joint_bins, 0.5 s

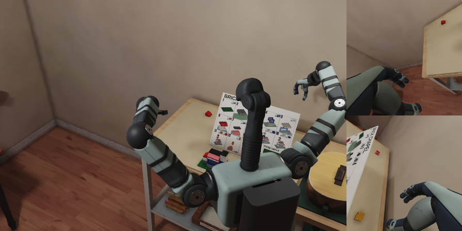R joints 161 57 24 66 64 -33 -87, 494 -527 331, 0 0 -100, 100 7 0, 47, tips 13 10 105, 20 70 106, 5 69 105, -8 34 55. L joints 167 35 24 106 41 -22 -33, 512 271 331, 0 0 -100, -100 8 0, 45, tips 13 -11 104, 20 -68 105, 5 -68 105, -8 -34 55. Torso joints 701. Base. Camera -801 549 1335, 78 -24 -58, -31 -95 -2

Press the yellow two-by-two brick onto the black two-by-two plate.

76 144 99 75 74 63 63 147 128 128 128 128 128 128 128 128 128 128 128 128 128 128 128 128 128 128 128 143 128 128 128 128 128 128 128 128 128 128 128 128 128 128 128 128
